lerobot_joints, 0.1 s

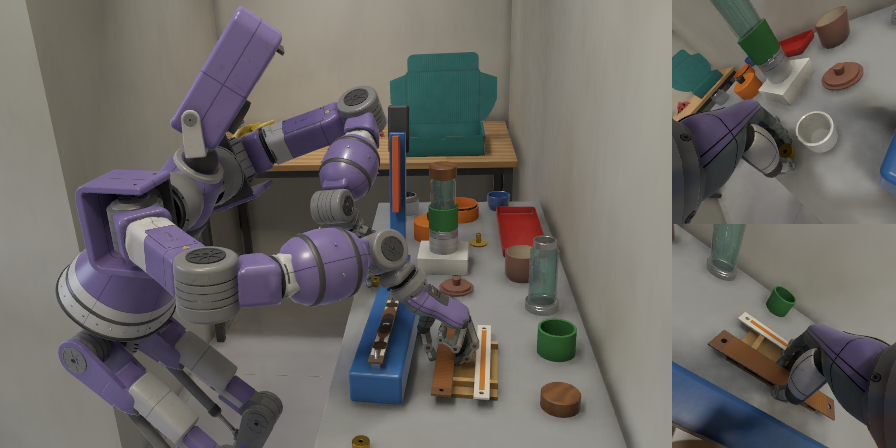R joints 125 43 -95 95 61 -61 53, 639 -154 27, 0 0 -100, 99 12 0, 29, tips 15 23 124, 24 67 125, 6 67 125, -10 43 56. L joints 146 24 -119 124 84 -98 162, 433 127 17, 0 0 -100, -40 -92 0, 20, tips 14 -28 125, 24 -63 125, 6 -63 125, -10 -43 55. Torso joints 299. Base. Camera 828 -1176 682, -32 87 -37, 95 32 -6
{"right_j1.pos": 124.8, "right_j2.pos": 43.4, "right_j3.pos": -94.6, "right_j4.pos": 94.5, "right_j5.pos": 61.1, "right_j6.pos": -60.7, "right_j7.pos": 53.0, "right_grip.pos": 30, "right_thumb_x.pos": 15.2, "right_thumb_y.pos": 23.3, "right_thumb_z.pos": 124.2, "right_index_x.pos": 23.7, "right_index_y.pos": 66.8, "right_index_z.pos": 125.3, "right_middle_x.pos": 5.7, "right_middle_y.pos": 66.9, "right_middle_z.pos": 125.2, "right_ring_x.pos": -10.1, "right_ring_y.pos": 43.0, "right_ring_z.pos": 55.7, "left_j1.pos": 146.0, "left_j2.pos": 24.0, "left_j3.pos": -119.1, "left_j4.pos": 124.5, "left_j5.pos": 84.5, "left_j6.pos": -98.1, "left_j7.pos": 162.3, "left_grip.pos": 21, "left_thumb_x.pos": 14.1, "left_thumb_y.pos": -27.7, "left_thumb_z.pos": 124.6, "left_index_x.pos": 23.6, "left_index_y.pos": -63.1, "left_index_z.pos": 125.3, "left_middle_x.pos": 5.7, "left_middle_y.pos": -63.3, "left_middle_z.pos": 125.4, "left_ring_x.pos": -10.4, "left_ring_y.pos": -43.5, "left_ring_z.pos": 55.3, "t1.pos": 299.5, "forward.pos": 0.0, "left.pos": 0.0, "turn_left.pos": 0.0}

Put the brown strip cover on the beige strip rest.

{"right_j1.pos": 124.8, "right_j2.pos": 43.4, "right_j3.pos": -94.6, "right_j4.pos": 94.6, "right_j5.pos": 61.0, "right_j6.pos": -60.7, "right_j7.pos": 53.0, "right_grip.pos": 32, "right_thumb_x.pos": 15.2, "right_thumb_y.pos": 22.3, "right_thumb_z.pos": 124.2, "right_index_x.pos": 23.7, "right_index_y.pos": 68.8, "right_index_z.pos": 125.3, "right_middle_x.pos": 5.7, "right_middle_y.pos": 68.9, "right_middle_z.pos": 125.2, "right_ring_x.pos": -10.0, "right_ring_y.pos": 42.6, "right_ring_z.pos": 56.0, "left_j1.pos": 146.0, "left_j2.pos": 24.0, "left_j3.pos": -119.1, "left_j4.pos": 124.5, "left_j5.pos": 84.5, "left_j6.pos": -98.1, "left_j7.pos": 162.3, "left_grip.pos": 23, "left_thumb_x.pos": 14.1, "left_thumb_y.pos": -26.7, "left_thumb_z.pos": 124.6, "left_index_x.pos": 23.6, "left_index_y.pos": -65.1, "left_index_z.pos": 125.3, "left_middle_x.pos": 5.7, "left_middle_y.pos": -65.3, "left_middle_z.pos": 125.4, "left_ring_x.pos": -10.4, "left_ring_y.pos": -43.5, "left_ring_z.pos": 55.3, "t1.pos": 299.5, "forward.pos": 0.0, "left.pos": -0.1, "turn_left.pos": 0.0}
